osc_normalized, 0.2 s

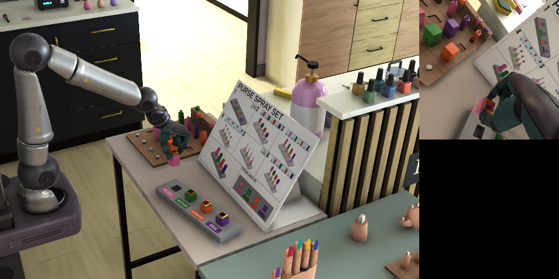R 478 -1 111, -8 -14 -99, 97 19 -11, 12, tips 15 28 124, 15 64 125, 7 45 62, -10 43 55, -22 42 51. Base. Camera -84 -1344 1033, 39 76 -51, 89 -45 1

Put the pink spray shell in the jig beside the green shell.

[-0.062, -0.192, -0.095, -0.013, 0.014, 0.027, 1.00, 0.000, 0.000, 0.000, 0.000, 0.000, 0.000, 0.000, 0.000, 0.000, 0.000, 0.000, 0.000, 0.000, 0.000, 0.000, 0.000, 0.000, 0.000]
